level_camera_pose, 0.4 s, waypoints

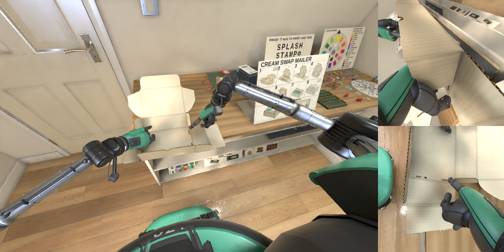R 119 448 353, 41 90 -15, -84 44 31, 0, tips 27 84 86, 32 145 95, 5 40 64, -10 38 59, -19 35 99. L -203 488 332, -24 62 75, -97 -9 -23, 24, tips 18 -24 122, 18 -93 124, 6 -33 87, -10 -30 81, -28 -88 109. Base. Head -14 45. Camera 1308, 2 78 63, 100 -3 0
R530612338541590485416544531000t500500500i500500500m500500500r500500500l500500500 L449622333476562575403491477024t500500500i500500500m500500500r500500500l500500500 B500500500 E500500

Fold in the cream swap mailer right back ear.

R515616332522595480428530562000i494502498l501501501 L449625332475561575403488477022t500499500i504501501 B500501500
